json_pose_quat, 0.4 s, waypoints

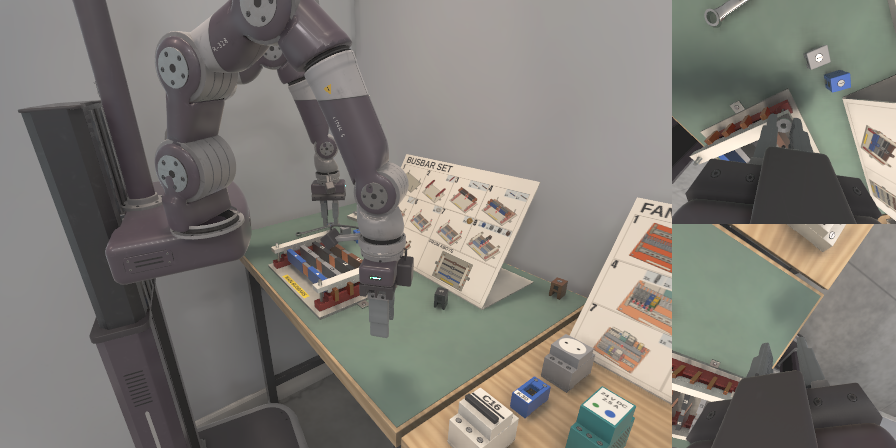R 294 -422 988, 0 0 -100, -64 -77 0, 36. L 403 96 957, 0 1 -100, 89 -47 0, 20. Base. Camera 60 -855 1361, 33 87 -38, 93 -37 -6
{"right": {"position": [0.294, -0.422, 0.988], "rotation": [0.001, -0.940, 0.341, 0.001], "gripper": 0.036}, "left": {"position": [0.403, 0.096, 0.957], "rotation": [0.002, -0.856, -0.517, -0.003], "gripper": 0.020}, "base": [0.000, 0.000, 0.000]}

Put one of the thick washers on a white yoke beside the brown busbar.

{"right": {"position": [0.294, -0.423, 0.988]}, "left": {"position": [0.400, 0.089, 0.952], "rotation": [0.000, -0.854, -0.520, 0.003], "gripper": 0.000}}
